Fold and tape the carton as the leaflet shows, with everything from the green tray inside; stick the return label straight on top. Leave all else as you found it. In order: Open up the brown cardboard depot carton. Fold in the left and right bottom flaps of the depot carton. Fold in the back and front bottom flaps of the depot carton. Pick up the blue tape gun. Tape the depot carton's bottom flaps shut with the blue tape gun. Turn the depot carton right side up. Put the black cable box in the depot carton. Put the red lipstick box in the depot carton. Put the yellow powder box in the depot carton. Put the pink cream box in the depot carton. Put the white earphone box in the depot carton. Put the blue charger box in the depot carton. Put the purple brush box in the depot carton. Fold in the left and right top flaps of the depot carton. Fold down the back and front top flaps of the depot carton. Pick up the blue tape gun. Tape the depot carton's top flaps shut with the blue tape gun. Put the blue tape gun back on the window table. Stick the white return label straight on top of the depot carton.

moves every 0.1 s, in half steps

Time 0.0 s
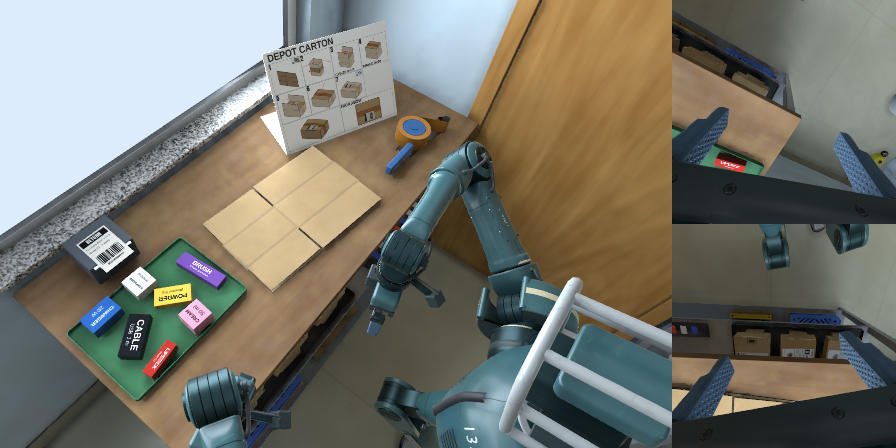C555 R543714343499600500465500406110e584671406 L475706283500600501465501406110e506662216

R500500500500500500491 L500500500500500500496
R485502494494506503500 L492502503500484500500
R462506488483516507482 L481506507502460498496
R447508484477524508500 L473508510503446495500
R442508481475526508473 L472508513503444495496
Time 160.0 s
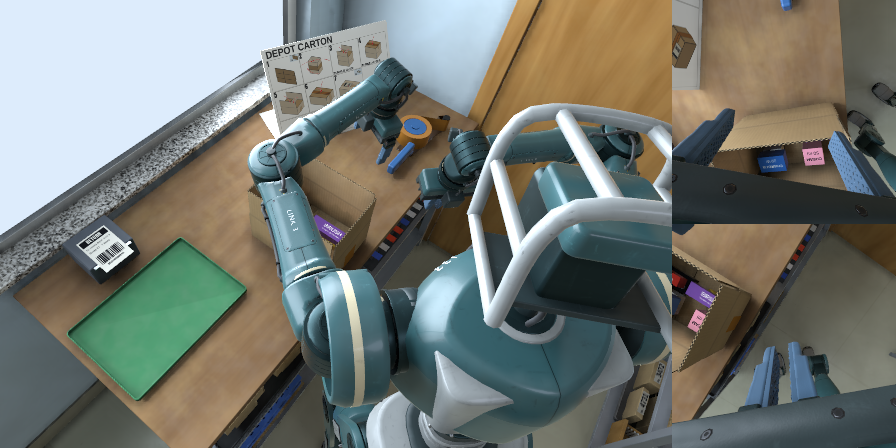C555 R566688390496597523598499518012e641643397 L537692440494598517543517411100e488649377

R464492465494500501500 L518488526501556506500
R479496479496500501500 L512492514501534504500
hold
hold
R500500500
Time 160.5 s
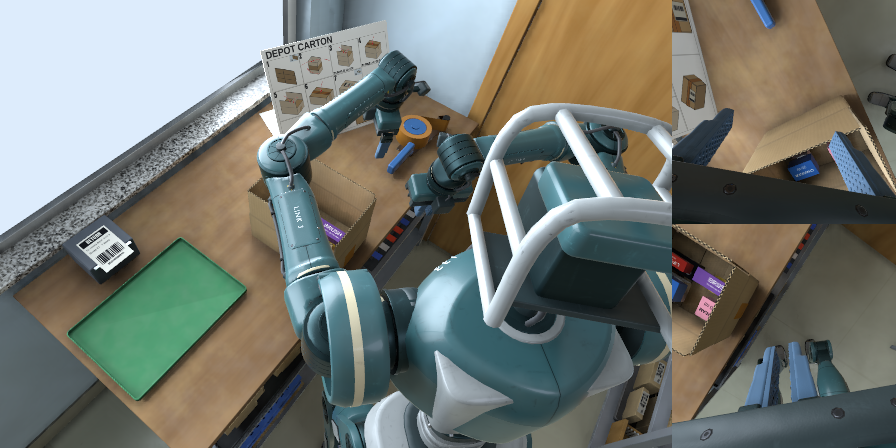C555 R561687386496598521598500518012e635643398 L539690443497598519517519403100e492647378

B500499501
B501497506
B503493516
B506487527
B509482537
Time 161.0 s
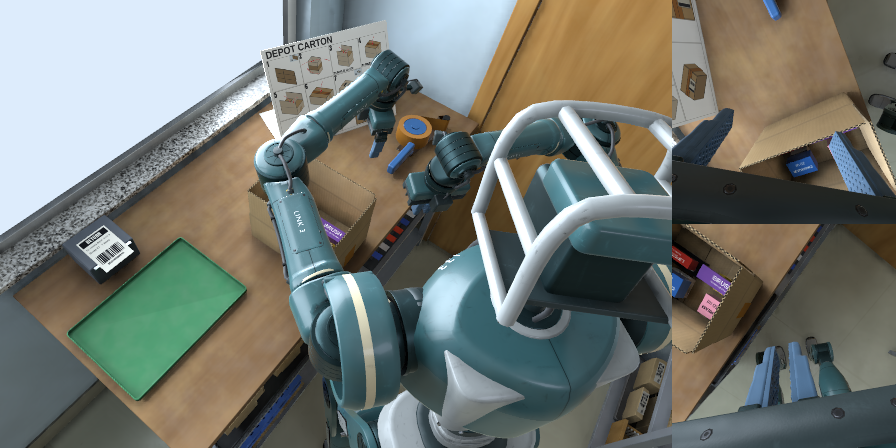C555 R560687387495598520597500524012e633643403 L534690443496598518524519405100e491647376

B511478547
L500500502 B512474556
B514471563
B515469568
B517467573
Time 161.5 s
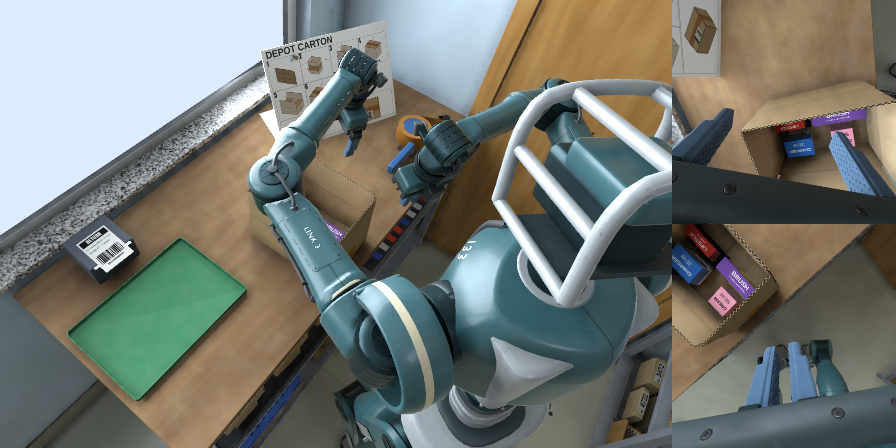C555 R554687393491598519589500546012e622643424 L515690441491598517545519413100e489647367

B517466574
B517466575
B517466574
B516468571
B515470566
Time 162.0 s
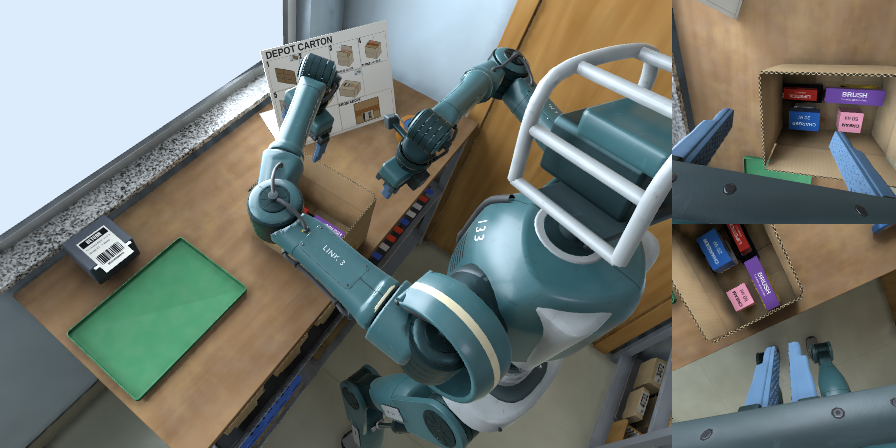C555 R544687397486598515572500569012e601643446 L494690433487598514568519429100e490647354

B514472560
B512475553
B509480544
B507485534
B505489523
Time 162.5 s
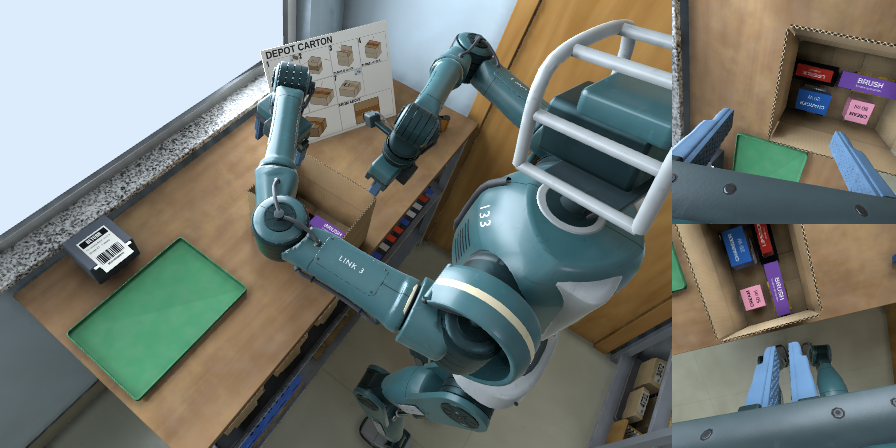C555 R538687398483598512559500581012e584643457 L482690425485598511579519442100e492647346

B503494512
hold
hold
hold
hold
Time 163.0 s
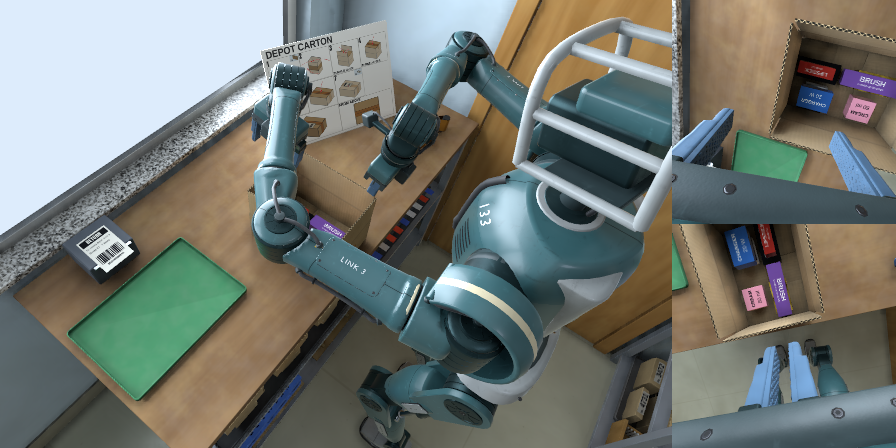C555 R538687398483598512558500581012e582643459 L481690425485598511580519443100e493647345

hold
R500504500 L500504500
R500518500e500518500 L500518500e500518500
R500534500e500534500 L500534500e500534500
R500546500e500544500 L500546500e500544500
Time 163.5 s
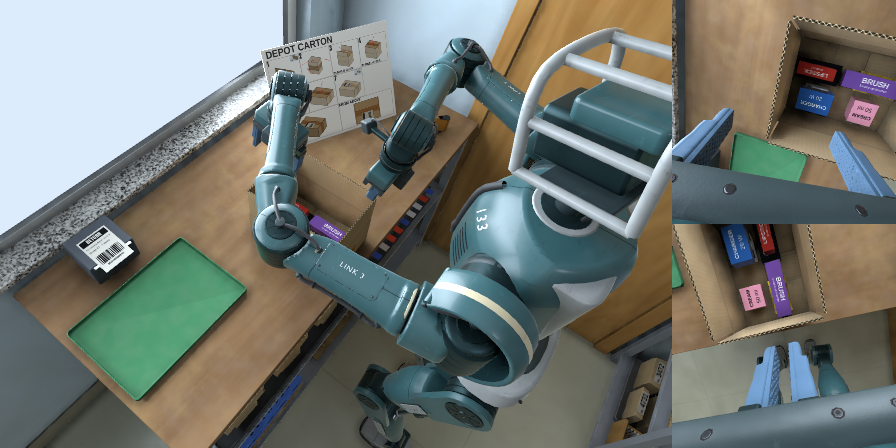C555 R538692399483598512558500581012e582647459 L482696425485598511580519443100e493651345

R500550500e500546500 L500550500e500546498
R500550500e500546500 L500550500e500546500
R500544500e500544500 L500544500e500544500
R500532500e500538500 L500532500e500538500
R500516500e500524500 L500516500e500524500
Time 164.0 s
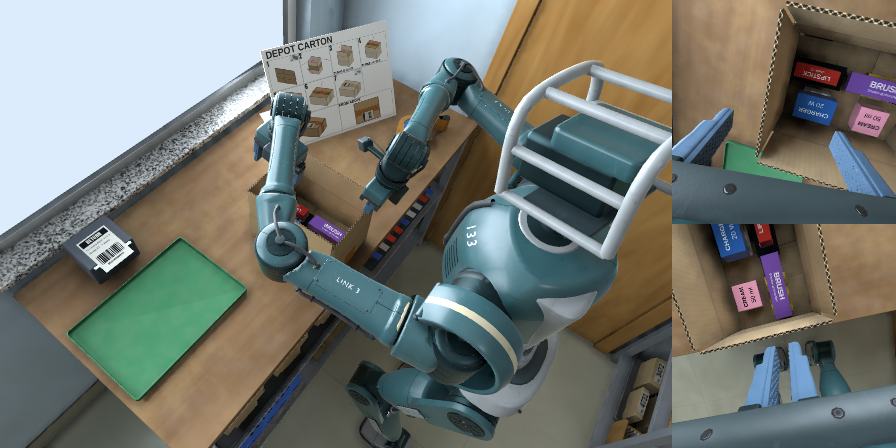C555 R538704399483598512558500581012e581659459 L481707425485598511580519443100e493664345

L500504500
hold
hold
hold
R502524490500496500500 L493532493500498500500
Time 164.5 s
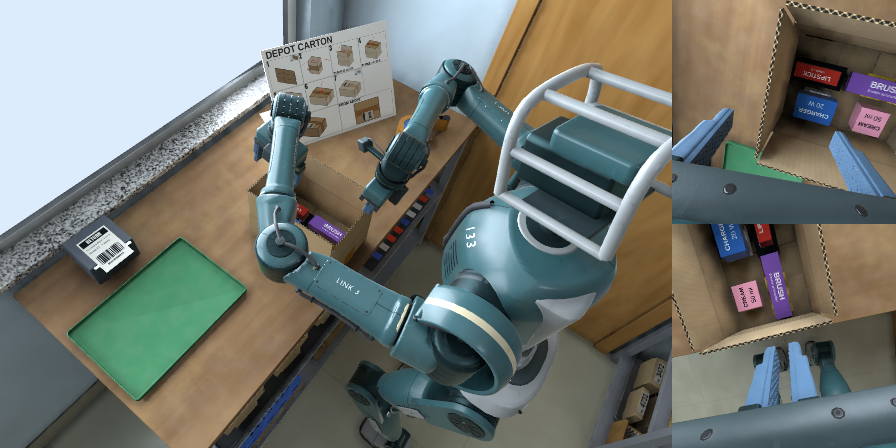C555 R538704398483598512558500582012e581660459 L481708425484598511580519443100e493665345

R505546481500494500500 L486562488500496500500
R498556490500496502500 L494566487
R489552506503498506500 L508550489500500498500
R475536520508500511500 L526526482497500494500
R460518529513500518500 L534506474495500491500
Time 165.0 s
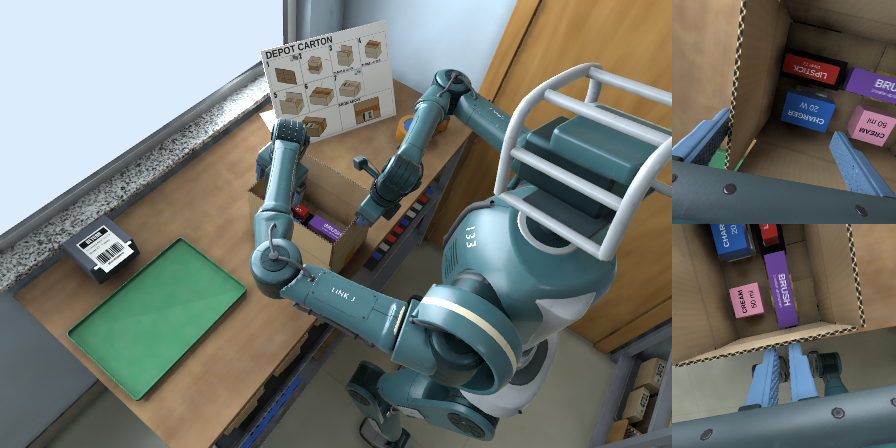C555 R534717399477596516556500583012e580666458 L484721420487599509581516444101e491672341

R456518529518500524500 L536496474492500489500
R458524529518500527500 L535498476490500487500
R464532526518500527500 L533500479490500485500
R469536523516500524500 L531504479490500485500
R476538518516500522500 L527508482490500487500
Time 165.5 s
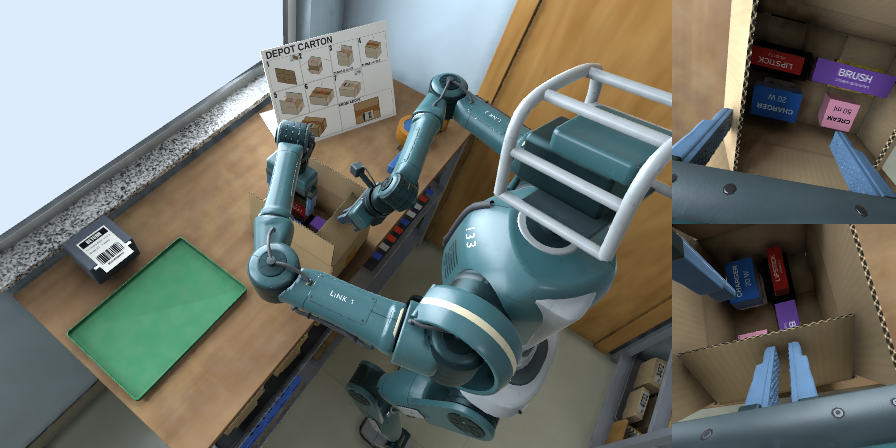C555 R524724406455584530555500583012e580669458 L492721414499600501583502444102e490672339

R482536513516502522500 L526510486492502487500
R487532510513500518500 L524514486492502487500
R491530507510500515500 L520518487492500489500
R493526505508500511500 L519526489495500491500
R495520505507500509500 L519532489
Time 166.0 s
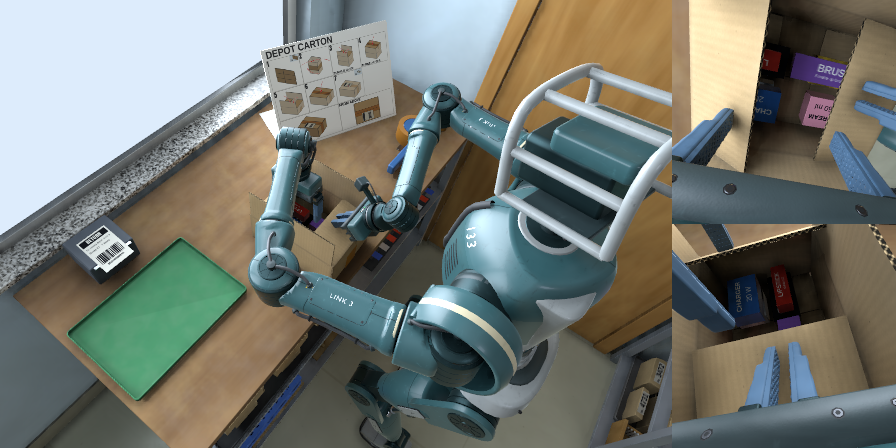C555 R521731407442572538555501583012e578674456 L497726411507600496582492444101e490675339

R497514505505500507500 L515540490500502502500
R497512505503500504500 L511544492503500506500
R498508502 L508544497505500507500
R500498502e495490497 L504542497505500507500
R504460501497502492500 L502526500503500506500
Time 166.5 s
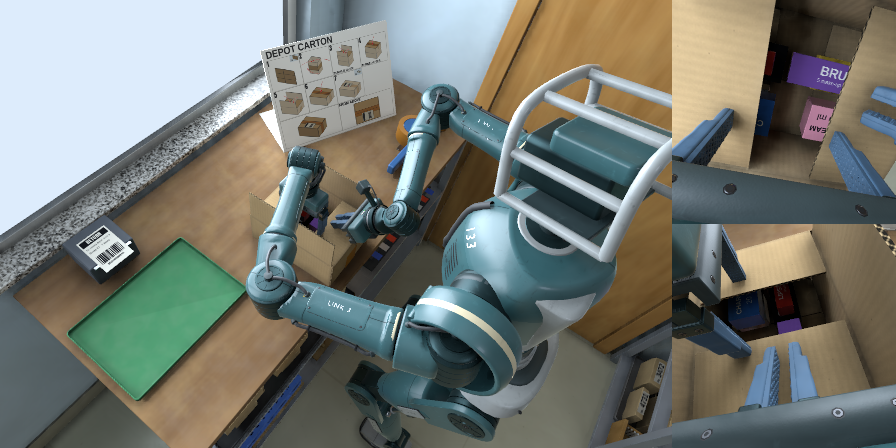C555 R521732408441570539555500583012e577675455 L499736409500600500583500444100e489680336

R508422501492502487507 L502512500
R514404502490500485500
R519406507487500484522
R525416520487500480500e541444528 L502506500500500498500
R534428533484500476513e554454534
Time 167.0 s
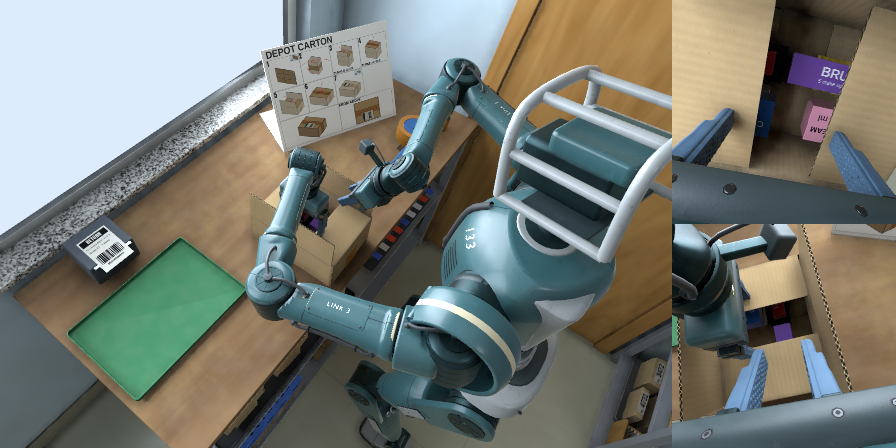C555 R526707411453582531556500583040e584661461 L499736409500600500583500444100e489681335

R542456550487500480500
R544484560490500485500
R529498540
hold
R500502500500500498500
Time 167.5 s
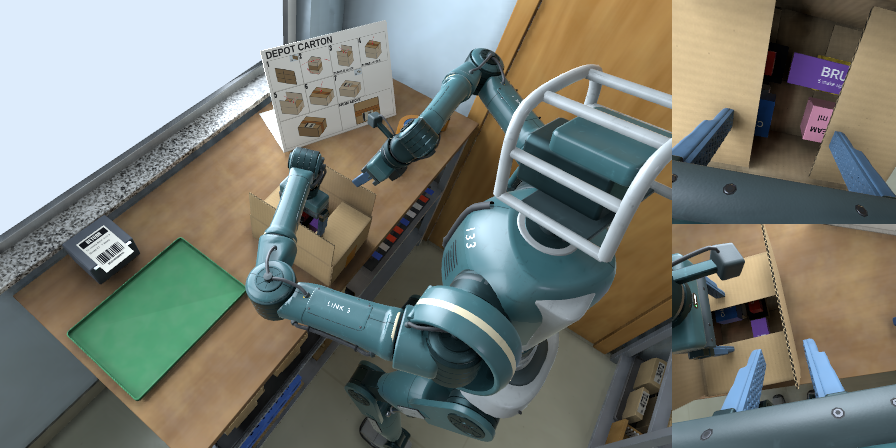C555 R533703420460588526555501583040e598659469 L499736409500600500583500444100e489681335

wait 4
R498500500
hold
hold
hold
R502532500
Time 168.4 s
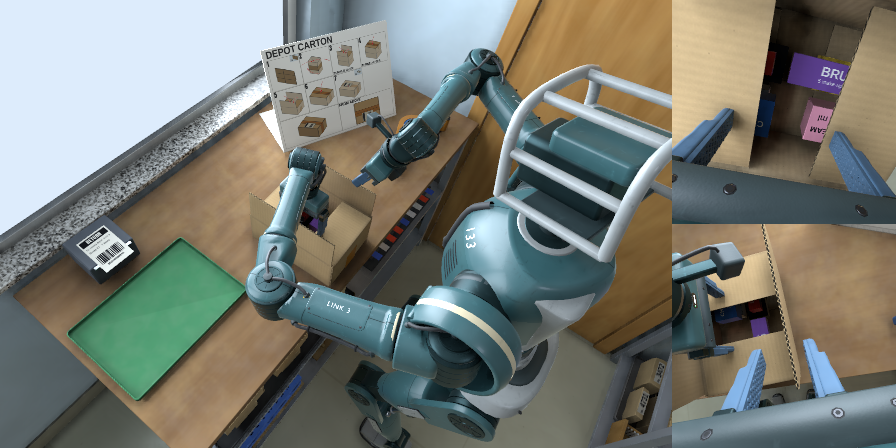C555 R533704421461588526555500583040e598659468 L499736409500600500583500444100e489681335

R502560498500498500497
R496556488
R489538479500498500495
R482524473
R479516469500500500493
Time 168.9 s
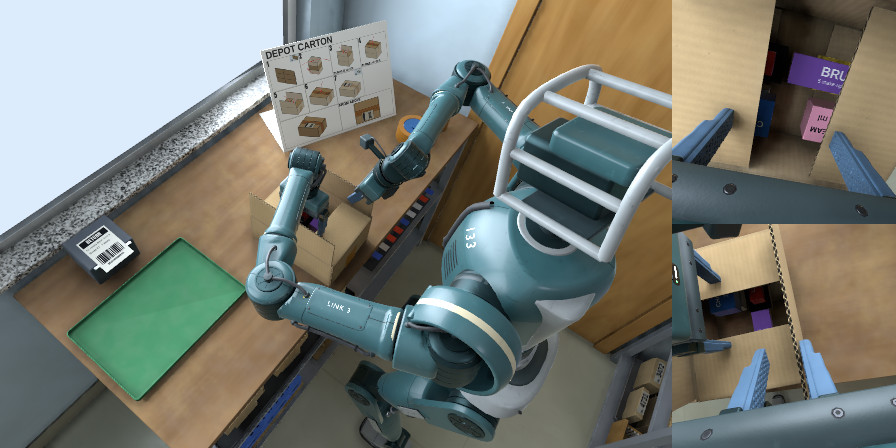C555 R530715416461588525554500584029e593665467 L499736409500600500583500444100e489681335

R479516467
R479522469498500502494
R484530472493500505500e484514490
R486536476485500508500
R487538482478498514500
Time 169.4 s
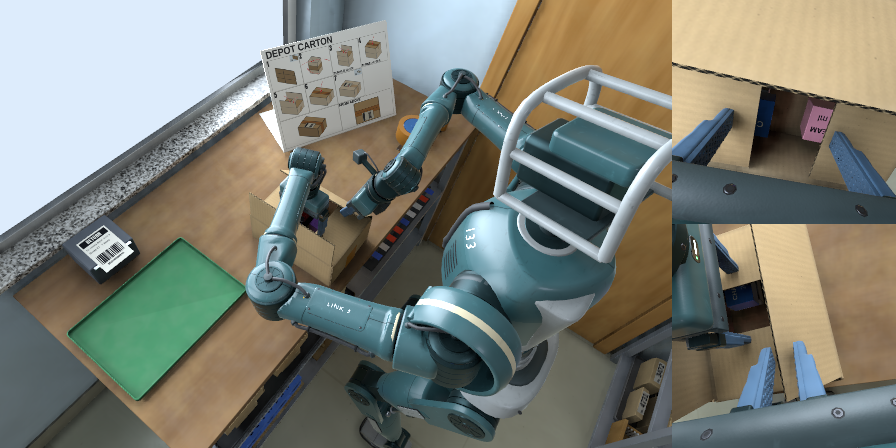C555 R526722408456588520554508583021e587669463 L499736409500600500583500444100e489681335

R490538485472498516500
R492540489471500519500
R495542493471500519500
R498540498474500514500 L500508500
R500534502478502512494 L500500500498500500494
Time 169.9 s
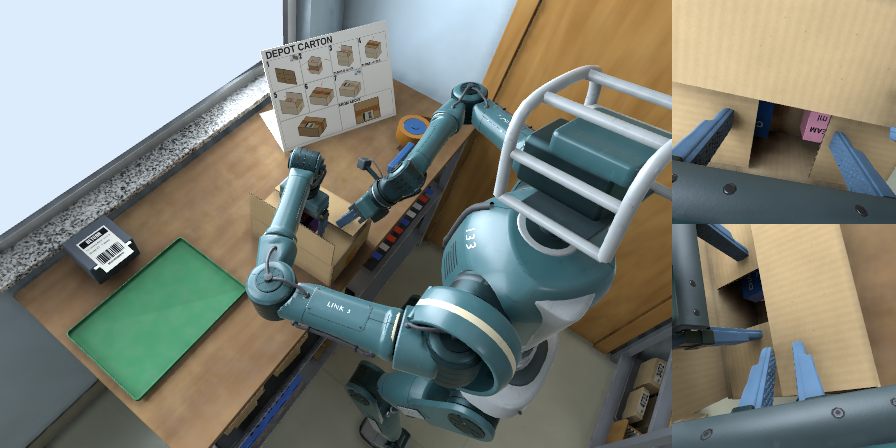C555 R524730405442581497550538578020e599681468 L499736409500600500583500444100e489681335

R503522506487502506500 L501460496500494500500
R503512508496500501493 L501416494500488500491
L497400492500478500500
R501506504 L496412490500468500488
L492432487502454500500
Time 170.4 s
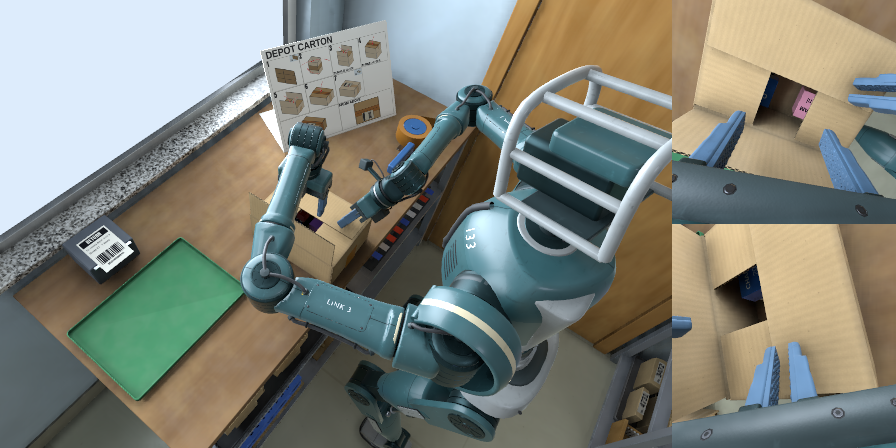C555 R524731406440580494549542576011e603684469 L499714407500600501593501462074e488672334

L490450485502442500484
L489458483502436502500
L487462484502434502489e493474483
Re500498500 L485476480502434500500e492476477
L482494474502434500493
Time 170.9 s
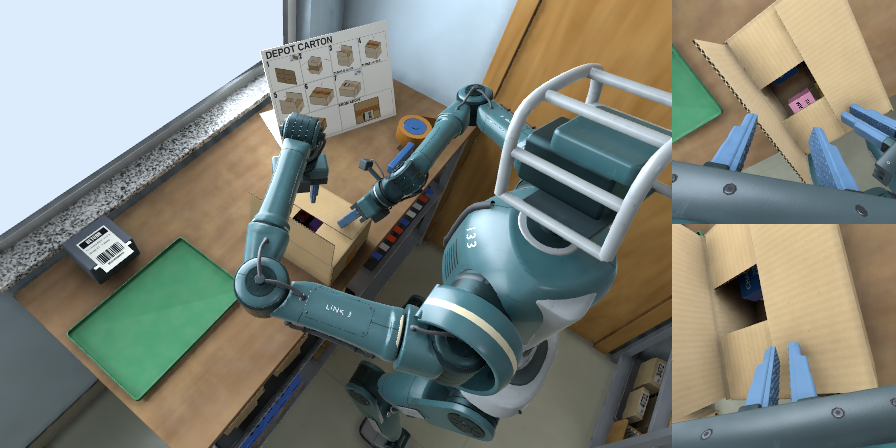C555 R524731406440580494549542576011e603683469 L496705402498600503597501524051e486665329

L481502471502434502500
L482506473502438502500
L484526478502450500500
L490544487500466500500
L500550500500484500500
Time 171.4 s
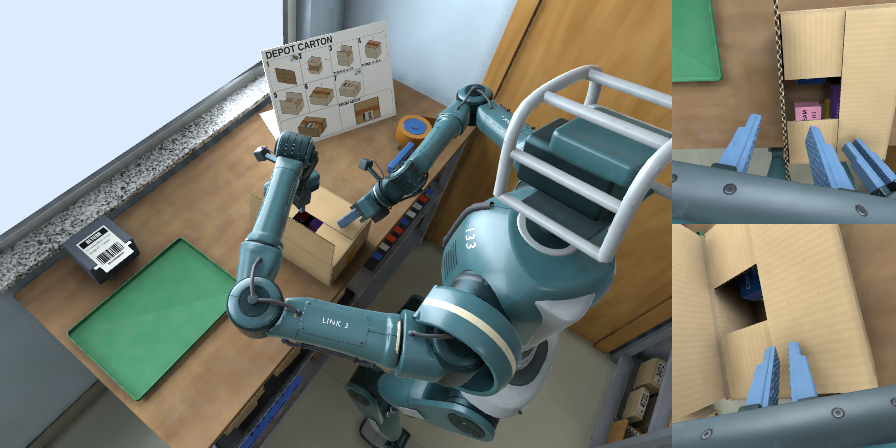C555 R524731406440580494549542576011e603683469 L492711396496600503576501565048e484668322

L508550513500496500497
L516534528
L524516537
L526512538
L526520536
